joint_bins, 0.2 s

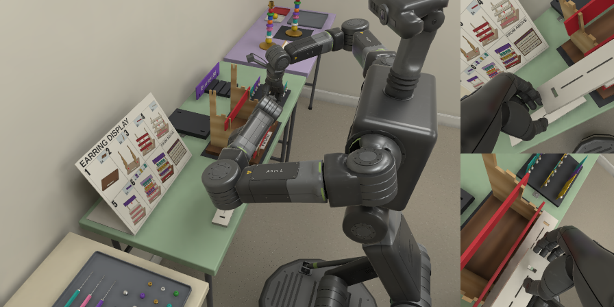R joints 87 70 -96 114 -105 84 -44, 409 -327 170, 8 48 -87, 5 -88 -48, 46, tips 15 17 124, 21 78 126, 4 78 126, -13 77 121, -27 79 109. L joints 71 11 -86 108 45 -97 95, 386 -56 156, -16 -4 -99, -99 -3 16, 22, tips 15 -29 124, 21 -65 125, 4 -65 125, -12 -66 121, -28 -68 109. Torso joints 363. Base. Camera 78 832 977, 28 -70 -66, -93 -38 0

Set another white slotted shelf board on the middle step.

129 135 131 106 133 126 99 83 128 128 128 128 127 128 128 127 127 128 128 128 128 128 128 133 105 130 97 131 132 122 58 128 128 128 128 128 128 128 128 128 128 128 128 128 128 128 128 128 128 128
